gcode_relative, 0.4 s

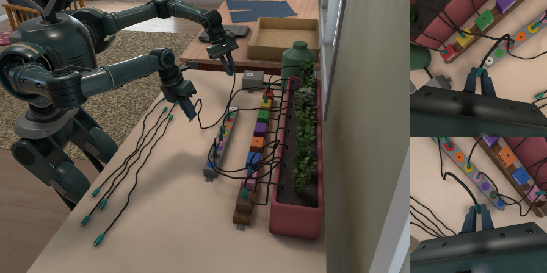R 538 -113 171, 34 14 -93, 83 -52 22, 12. L 613 226 180, 38 -8 -92, -75 -62 -25, 12. Base. Camera 846 -1152 780, -21 81 -54, 97 23 -3

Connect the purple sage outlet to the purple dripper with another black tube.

T1 G91 G1 X30.5 Y2.0 Z12.8 A12.9 B-5.6 C-7.3 S0.0
T2 G91 G1 X52.7 Y-71.0 Z21.5 A-11.9 B-7.3 C8.9 S0.0
